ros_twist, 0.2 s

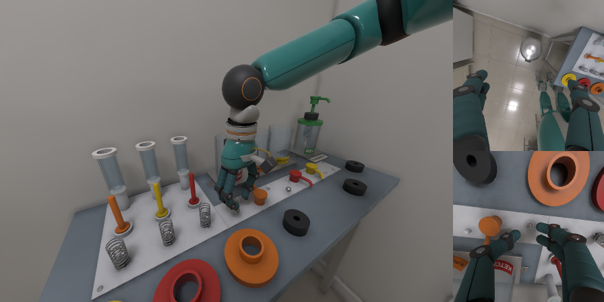R 352 -282 52, 0 0 -100, 7 100 0, 25, tips 0 -22 146, 12 20 147, -12 20 147. L 490 290 369, 0 0 -100, 0 -100 0, 126, tips 0 75 145, 12 -74 147, -12 -74 147. Base. Head -45 24. Camera 173 -65 293, 65 -64 -41, -70 -71 0

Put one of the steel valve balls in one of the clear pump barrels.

right_twist: {linear: {x: -0.001, y: -0.001, z: -0.012}, angular: {x: 0.00, y: 0.00, z: 0.00}}
right_gripper: {position: 0.025}
right_thumb: {thumb_x: 0.000, thumb_y: 0.000, thumb_z: 0.000}
right_index: {index_x: 0.000, index_y: 0.000, index_z: 0.000}
right_middle: {middle_x: 0.000, middle_y: 0.000, middle_z: 0.000}
left_twist: {linear: {x: 0.000, y: 0.000, z: 0.000}, angular: {x: 0.00, y: 0.00, z: 0.00}}
left_gripper: {position: 0.126}
left_thumb: {thumb_x: 0.000, thumb_y: 0.000, thumb_z: 0.000}
left_index: {index_x: 0.000, index_y: 0.000, index_z: 0.000}
left_middle: {middle_x: 0.000, middle_y: 0.000, middle_z: 0.000}
cmd_vel: {linear: {x: 0.000, y: 0.000}, angular: {z: 0.00}}
head: {pan: 0.00, tilt: 0.00}
